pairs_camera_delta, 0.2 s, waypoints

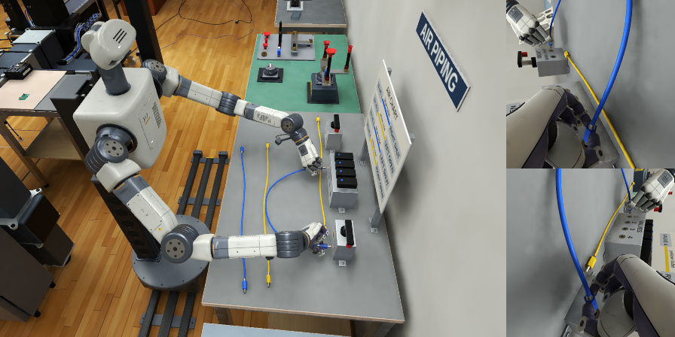R 239 263 1116, 72 55 41, 10 -67 73, 4, tips 18 32 107, 19 56 109, 7 45 63, -10 43 56, -22 42 51. L 275 2 1357, 74 48 47, 13 -79 60, 3, tips 20 -33 107, 18 -58 108, 7 -45 63, -10 -43 56, -22 -42 51. Base. Camera 1895, -4 -68 -73

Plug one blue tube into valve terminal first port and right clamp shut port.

R: position x=+10 y=+1 z=+1 rotation rx=+0.0 ry=-0.3 rz=-0.2 grip=-4 thumb thumb_x=-1 thumb_y=+3 thumb_z=-3 index index_x=+1 index_y=-8 index_z=-4 middle middle_x=+0 middle_y=+0 middle_z=+0 ring ring_x=+0 ring_y=+0 ring_z=+0 little little_x=+0 little_y=+0 little_z=+0 | L: position x=+12 y=+3 z=+0 rotation rx=-0.1 ry=+2.9 rz=+3.2 grip=-3 thumb thumb_x=+0 thumb_y=-5 thumb_z=-3 index index_x=+1 index_y=+6 index_z=-3 middle middle_x=+0 middle_y=+1 middle_z=+1 ring ring_x=+0 ring_y=+0 ring_z=-1 little little_x=+0 little_y=+0 little_z=+0 | base forward=+0 left=+0 turn_left=+0.0
